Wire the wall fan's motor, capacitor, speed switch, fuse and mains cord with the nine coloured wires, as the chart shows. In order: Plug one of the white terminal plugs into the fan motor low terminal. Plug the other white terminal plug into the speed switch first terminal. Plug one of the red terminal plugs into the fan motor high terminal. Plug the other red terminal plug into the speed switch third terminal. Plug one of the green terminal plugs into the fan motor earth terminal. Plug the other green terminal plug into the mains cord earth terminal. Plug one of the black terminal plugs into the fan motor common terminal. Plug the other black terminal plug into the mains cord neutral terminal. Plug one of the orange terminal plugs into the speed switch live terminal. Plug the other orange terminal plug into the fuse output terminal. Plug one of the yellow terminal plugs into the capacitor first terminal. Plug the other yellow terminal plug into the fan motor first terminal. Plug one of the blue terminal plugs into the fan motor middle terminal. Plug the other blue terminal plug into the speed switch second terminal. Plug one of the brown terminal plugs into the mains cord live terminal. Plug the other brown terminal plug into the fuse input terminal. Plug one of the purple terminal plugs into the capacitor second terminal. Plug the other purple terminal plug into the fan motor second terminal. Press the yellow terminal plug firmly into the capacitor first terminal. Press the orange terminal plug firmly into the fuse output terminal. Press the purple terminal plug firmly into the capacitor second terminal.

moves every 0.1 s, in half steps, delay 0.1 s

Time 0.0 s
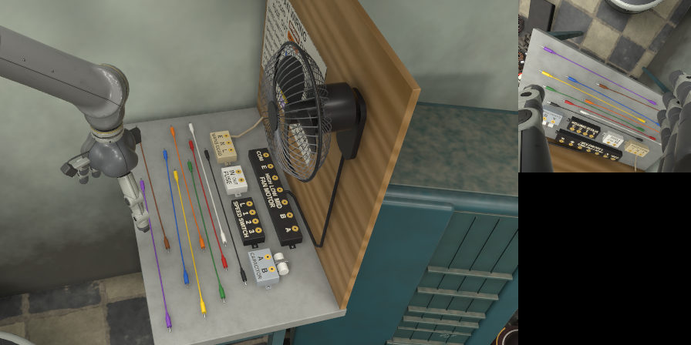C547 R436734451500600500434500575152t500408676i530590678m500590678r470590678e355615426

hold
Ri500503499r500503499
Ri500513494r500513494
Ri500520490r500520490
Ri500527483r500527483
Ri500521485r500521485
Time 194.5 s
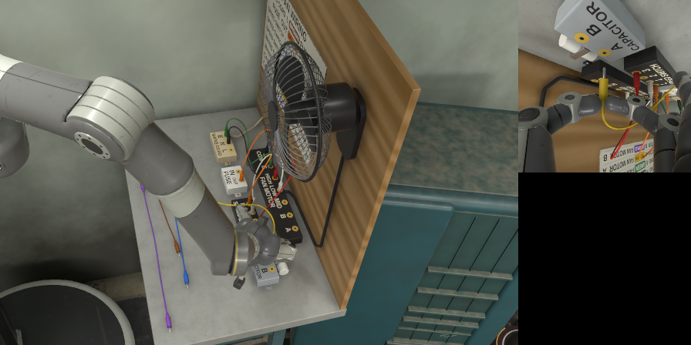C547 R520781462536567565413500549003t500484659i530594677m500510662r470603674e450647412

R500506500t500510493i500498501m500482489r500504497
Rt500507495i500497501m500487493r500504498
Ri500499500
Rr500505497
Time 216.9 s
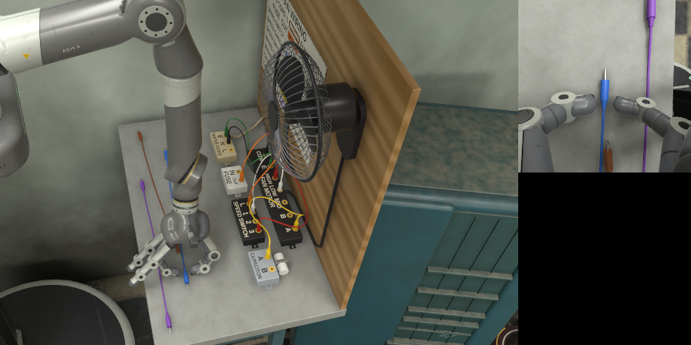C547 R470800447501592460403492478019t500479656i530625657m500521660r470624657e458638477

hold
Rt500502502m500496500
R496508502m500495500
Rt500502502m500495500
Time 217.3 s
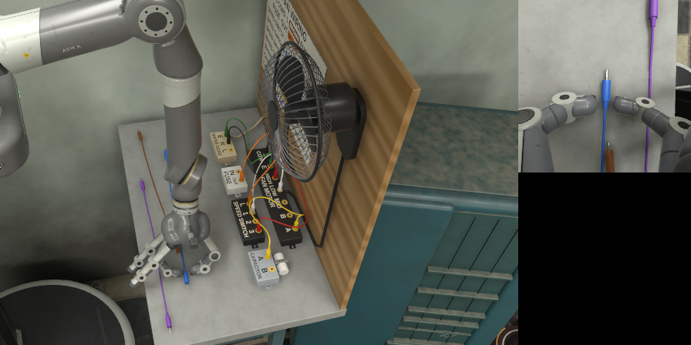C547 R470800447502592460403492478014t500480656i530625657m500518660r470624657e458638478

Rt500502502m500495500
Rt500502502m500495500
Rt500502502m500495500
Rt500503502m500495500
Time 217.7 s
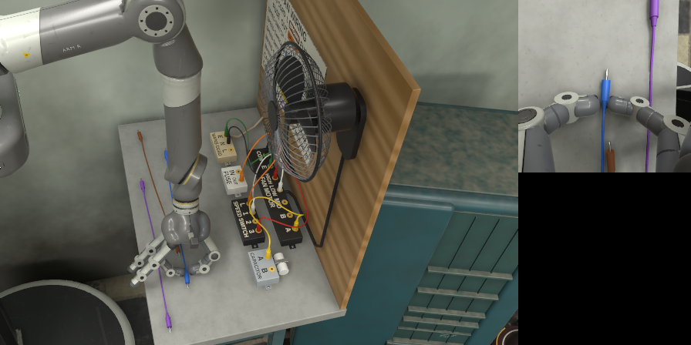C547 R471800447502592460403492478007t500482656i530625657m500512660r470624657e458638478

Rm500495500
Rt500498501m500499500
R494508499t500503499i500498502m500492495r500497502
Rt500508495i500494505m500484489r500493506
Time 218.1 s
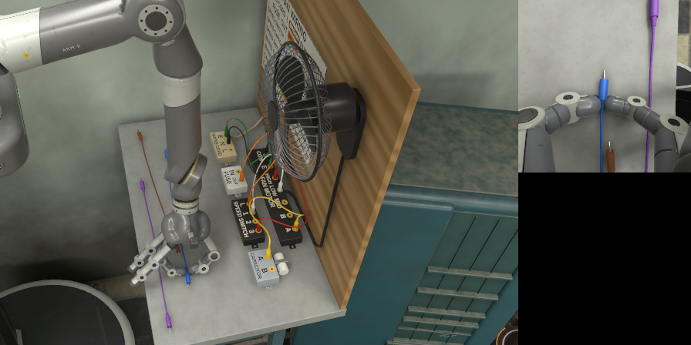C547 R470800447502592460403492478004t500483656i530625657m500510660r470623658e458638478

Rt500513493i500491508m500479485r500492506
Ri500492507r500492506
R494500499t500513494i500492506m500477485r500492506
R494492499i500492506r500492505
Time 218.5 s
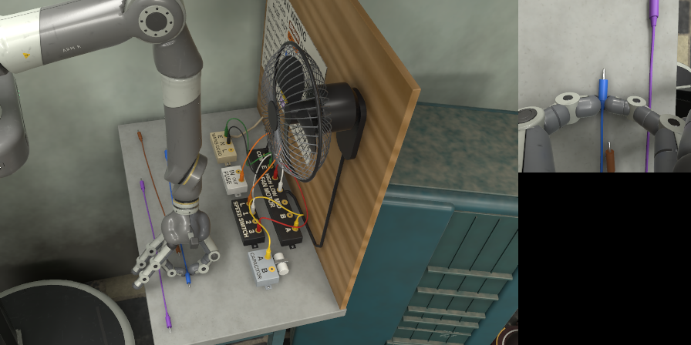C547 R470800447501592460403492478004t500483656i530614666m500510660r470614665e458638478

R498480500i500494504r500492505
R500472502t500511494i500498502m500482488r500492505
R500474500t500508496i500498501m500488492r500492505
R500482500t500507496m500490493r500492505
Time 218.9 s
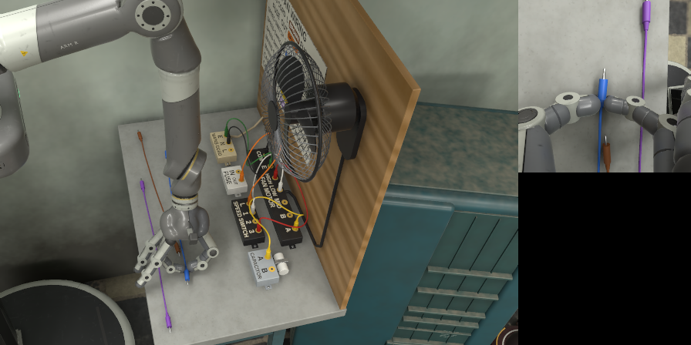C547 R470795447501592460403492478003t500483658i530606671m500509661r470604672e456633476

R500492500i500498501r500491504
Ri500497502m500490494r500493503
R500500500500502500500
hold
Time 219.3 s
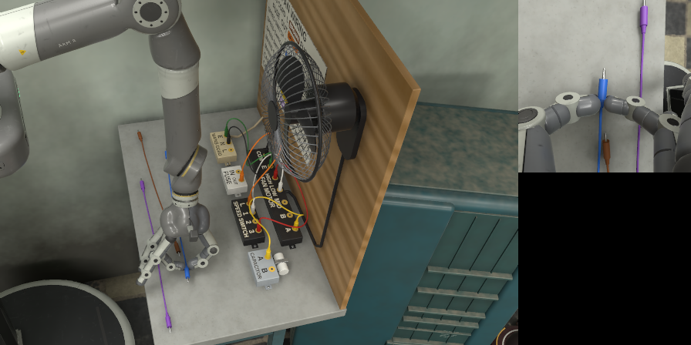C547 R470794447501592460403491478003t500483658i530604673m500509660r470595676e456632476

Ri500500499
hold
R502492502500502498500i500500499
R506482505501508492500i500495502
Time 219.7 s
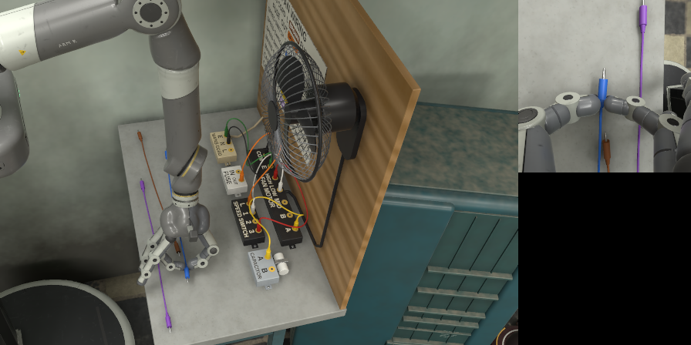C547 R470793447501592460402492479003t500483658i530603672m500509660r470595676e456632476

R511464511503514488500i500493503
R518444518505516486500i500493503m500489493
R526428525510516483500i500495502m500490494
R531422529514518481500t500508495m500488493
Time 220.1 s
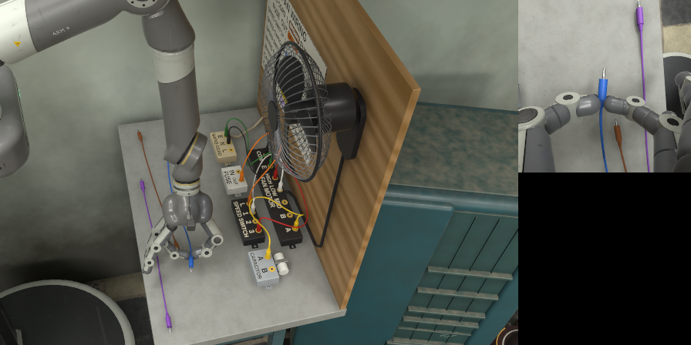C547 R474781451507593464401504491003t500483658i530596675m500509660r470595676e450620478

R541430538518520480500t500510494i500499501m500486491
R554446547524520478500t500511493m500484489
R569466561530520479500t500513492m500482488
R580482572536520479500t500514491m500479486
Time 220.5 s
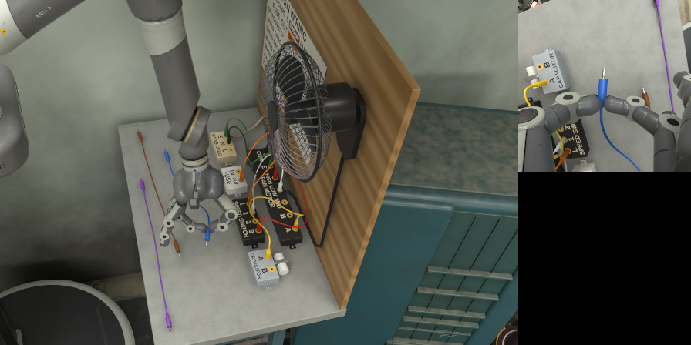C547 R486769463518596479402520508003t500483658i530595676m500509660r470595676e444609475

R585490574544520482500m500478485
R585492576548518482500t500516491m500477485
R584492572550518483500t500516490
R582494572552516485500
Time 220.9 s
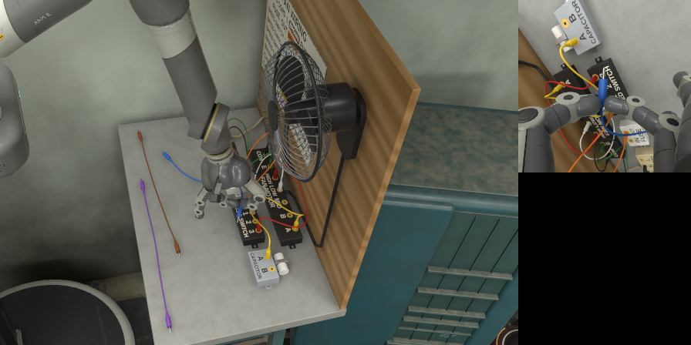C547 R505767480530595508409526531003t500484658i530595676m500510661r470595676e446610468

R582494572555516489500
R582494568555516491500
R580500564555518491500
R570510565553516493500
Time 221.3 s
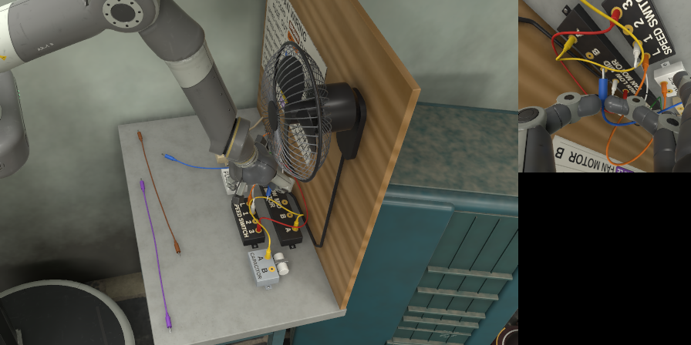C547 R523766496539583539416515552003t500484658i530595676m500510662r470595676e453621452

R555526551547514494500
R537542532541512496500t500515491m500474482
R520554518528508497500
R509560511
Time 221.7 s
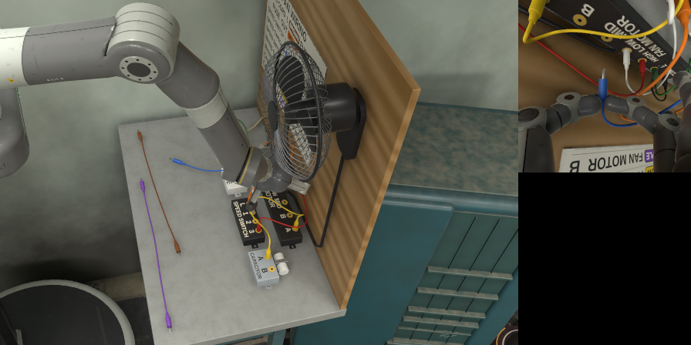C547 R532774505546568557421501562003t500484658i530595676m500510662r470595676e459639444

R503550508
R502534504
R500518500t500515492i500499500m500477484r500499501
Rt500511494i500497501m500482488r500497501
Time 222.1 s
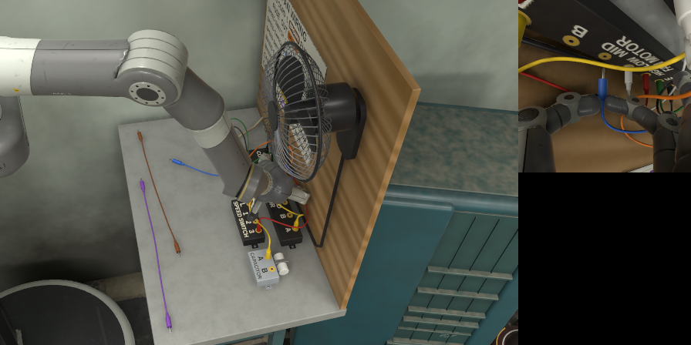C547 R532781506546567558421500562003t500484658i530594676m500509662r470595676e461647445

R500502500t500509495m500486491
Ri500499500r500499500
Ri500501500
Rr500502500
R500504500502500500500
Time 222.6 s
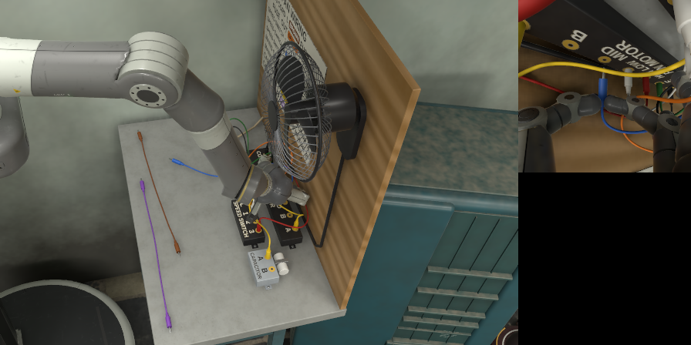C547 R533782506546567558421500562003t500484659i530594677m500509662r470593677e461647445

R500510500
R500514498
R500514498
R498512500t500510494i500501499m500483489r500500499
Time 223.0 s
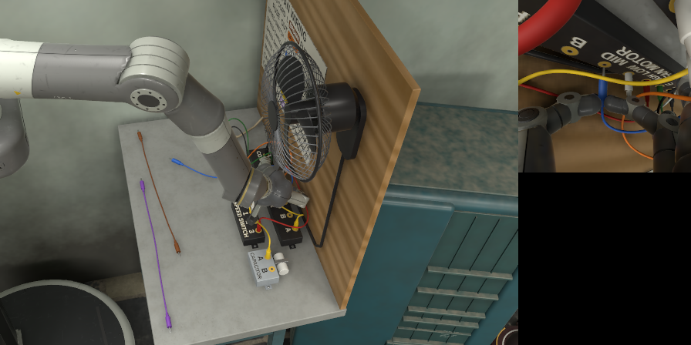C547 R533784506546567559422500562003t500484659i530594677m500509662r470594677e461650444

R498508500500500500500t500512493m500481488
R496506496498500502500t500513492m500479486
R495504493496500504500t500514491m500477484r500501500
R489506489491500505500t500516490m500475482
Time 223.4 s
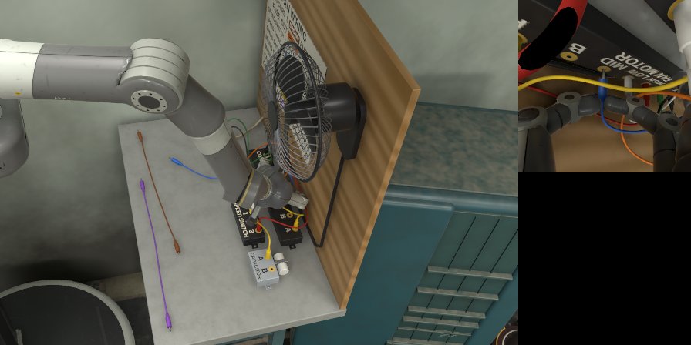C547 R532785505545568558422499562003t500484659i530594676m500509662r470594676e461650445

R485508485487500507500m500474482
R487510487487500509500
R493512493487500509500
R498512498489500507500
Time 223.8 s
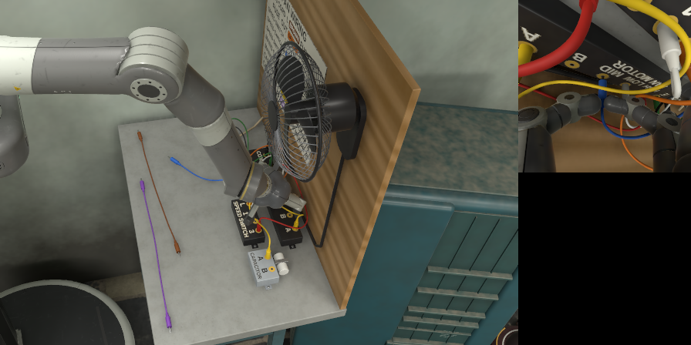C547 R530786503540576551422500562002t500484659i530594676m500509662r470595676e461646448

R500514500
R500518500
R498522498
R498524500
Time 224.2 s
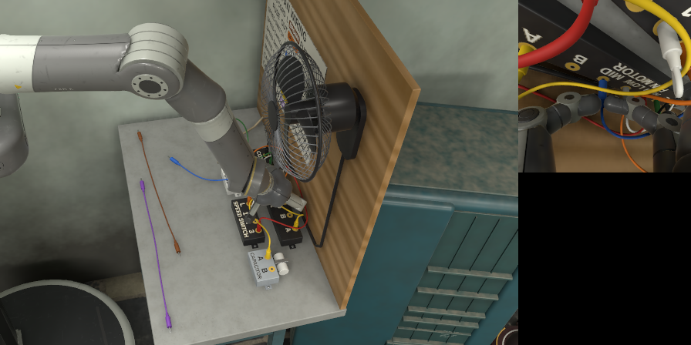C547 R530787503539577549422500562002t500484659i530594676m500509662r470595676e461647449

R500518502
R500516502
hold
hold
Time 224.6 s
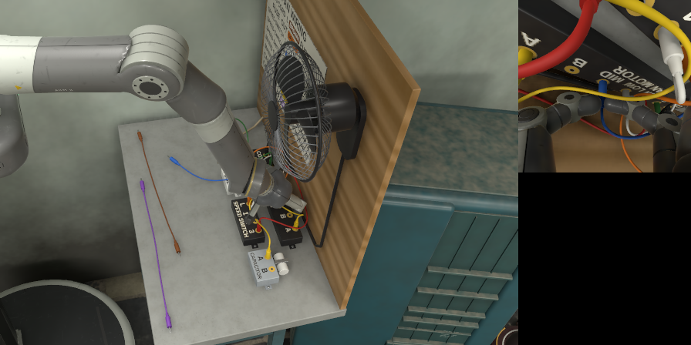C547 R530788503539578549422500562003t500484659i530595676m500509662r470595676e461647449

R500510500
R500504500
R500500500
R500498500
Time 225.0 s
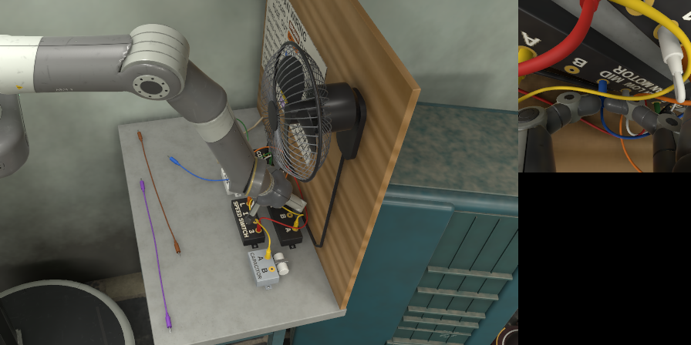C547 R530788503539578549422500562002t500484659i530595676m500509662r470595676e461646449

R500496500
hold
Rt500518489m500474481
hold
Rt500517489
Rt500512492i500508496m500482486r500508496
Rt500502496i500517491m500498494r500519489
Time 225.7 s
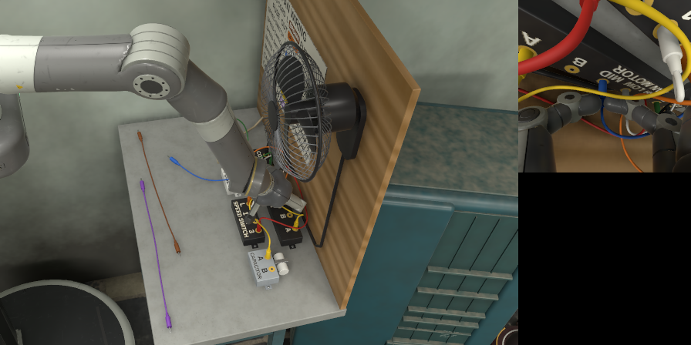C547 R530787503539578549422500562002t500484660i530596675m500509662r470596676e461646449

Rt500495498i500523486m500510497r500522486
Rt500493498i500521487m500511498r500519487
Rt500493500i500522486m500511500r500512491
Ri500523485m500505501r500508494
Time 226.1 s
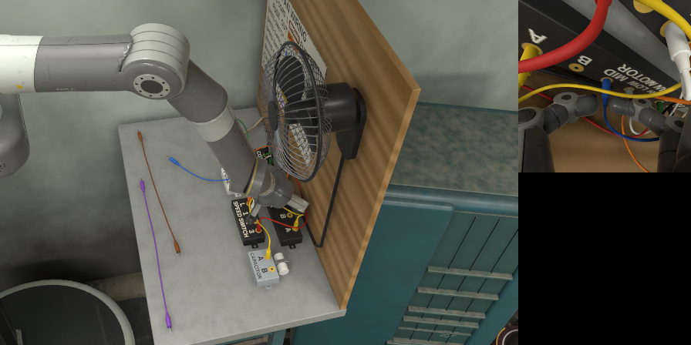C547 R532787502540578549422501562017t500479657i530603672m500519659r470620660e461646449

Rt500499501i500524482m500501501
Ri500527479
R485494507i500530475m500499500
R483484506i500531473
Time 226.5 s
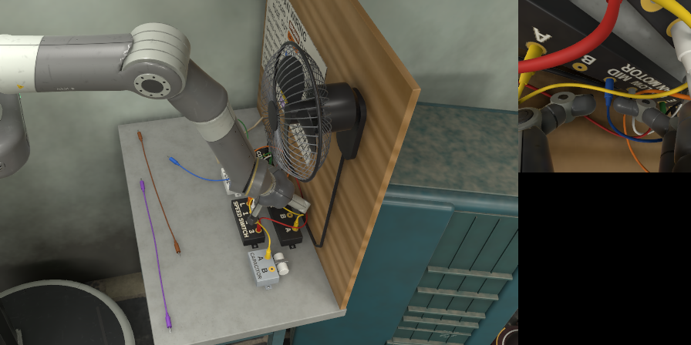C547 R532787502541577548422503563020t500477658i530605672m500521660r470625657e461646450

R481468506i500532471
R488456499i500509491
R479450506i500494506
R464448515i500492508
